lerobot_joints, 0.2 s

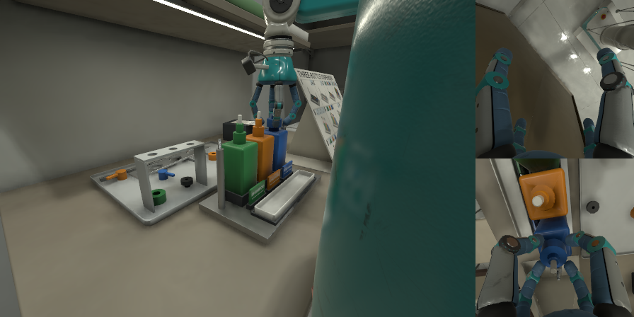R joints 114 122 -116 124 -80 84 -99, 277 -505 149, -1 1 -100, 48 -88 -1, 42, tips 0 -28 123, 28 0 124, 0 28 123, -28 0 123. L joints 84 96 -58 114 -66 103 -48, 358 397 278, 0 0 -100, 0 -100 0, 126, tips 0 73 123, 73 0 123, 0 -73 123, -73 0 123. Torso joints 476. Base. Head -60 20. Camera 123 -80 220, 47 -81 -35, -86 -51 0
{"right_j1.pos": 113.7, "right_j2.pos": 121.8, "right_j3.pos": -116.5, "right_j4.pos": 124.3, "right_j5.pos": -80.5, "right_j6.pos": 83.9, "right_j7.pos": -98.5, "right_grip.pos": 33, "right_thumb_x.pos": 0.0, "right_thumb_y.pos": -27.6, "right_thumb_z.pos": 123.5, "right_index_x.pos": 27.6, "right_index_y.pos": 0.0, "right_index_z.pos": 123.6, "right_middle_x.pos": 0.0, "right_middle_y.pos": 27.8, "right_middle_z.pos": 123.1, "right_ring_x.pos": -27.6, "right_ring_y.pos": 0.0, "right_ring_z.pos": 123.1, "left_j1.pos": 84.5, "left_j2.pos": 95.6, "left_j3.pos": -58.0, "left_j4.pos": 113.7, "left_j5.pos": -66.2, "left_j6.pos": 103.1, "left_j7.pos": -48.2, "left_grip.pos": 100, "left_thumb_x.pos": 0.0, "left_thumb_y.pos": 72.7, "left_thumb_z.pos": 123.1, "left_index_x.pos": 72.8, "left_index_y.pos": 0.0, "left_index_z.pos": 123.1, "left_middle_x.pos": 0.0, "left_middle_y.pos": -72.8, "left_middle_z.pos": 123.1, "left_ring_x.pos": -72.8, "left_ring_y.pos": 0.0, "left_ring_z.pos": 123.1, "t1.pos": 476.4, "forward.pos": 0.0, "left.pos": 0.0, "turn_left.pos": 0.0, "pan.pos": -59.5, "tilt.pos": 20.5}

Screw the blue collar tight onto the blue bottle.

{"right_j1.pos": 114.3, "right_j2.pos": 122.1, "right_j3.pos": -116.8, "right_j4.pos": 124.3, "right_j5.pos": -80.6, "right_j6.pos": 83.9, "right_j7.pos": -126.1, "right_grip.pos": 33, "right_thumb_x.pos": 0.0, "right_thumb_y.pos": -28.1, "right_thumb_z.pos": 123.5, "right_index_x.pos": 28.0, "right_index_y.pos": 0.0, "right_index_z.pos": 123.6, "right_middle_x.pos": 0.0, "right_middle_y.pos": 28.1, "right_middle_z.pos": 123.1, "right_ring_x.pos": -26.9, "right_ring_y.pos": 0.0, "right_ring_z.pos": 123.1, "left_j1.pos": 84.5, "left_j2.pos": 95.5, "left_j3.pos": -57.9, "left_j4.pos": 113.6, "left_j5.pos": -66.2, "left_j6.pos": 103.2, "left_j7.pos": -48.3, "left_grip.pos": 100, "left_thumb_x.pos": 0.0, "left_thumb_y.pos": 72.7, "left_thumb_z.pos": 123.1, "left_index_x.pos": 72.8, "left_index_y.pos": 0.0, "left_index_z.pos": 123.1, "left_middle_x.pos": 0.0, "left_middle_y.pos": -72.8, "left_middle_z.pos": 123.1, "left_ring_x.pos": -72.8, "left_ring_y.pos": 0.0, "left_ring_z.pos": 123.1, "t1.pos": 475.7, "forward.pos": 0.0, "left.pos": 0.0, "turn_left.pos": 0.0, "pan.pos": -59.5, "tilt.pos": 20.5}
